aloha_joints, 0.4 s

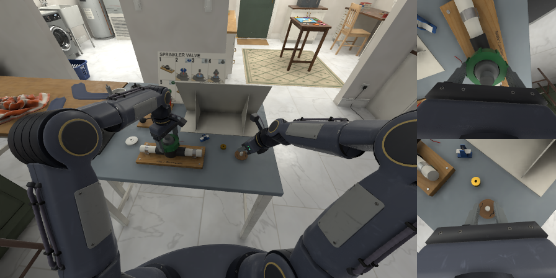R joints -1 16 -8 112 14 24 125, 506 -207 70, 48 31 -82, 55 -83 0, 33. L joints -21 40 -7 74 -16 73 74, 544 113 93, 0 0 -100, -80 60 0, 83. Torso joints 390. Base. Head -6 46. Camera 53 -9 605, 69 -7 -72, -10 -100 0
[-0.364, 0.699, -0.126, 1.286, -0.274, 1.266, 1.293, 0.75, -0.025, 0.284, -0.139, 1.955, 0.238, 0.421, 2.176, 0.30, 0.390, 0.000, 0.000, 0.000, -0.099, 0.799]

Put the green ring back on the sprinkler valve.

[-0.248, 0.695, 0.068, 1.296, -0.398, 1.283, 0.423, 0.64, -0.026, 0.283, -0.140, 1.955, 0.237, 0.421, 2.177, 0.30, 0.390, 0.000, 0.000, 0.000, -0.098, 0.799]
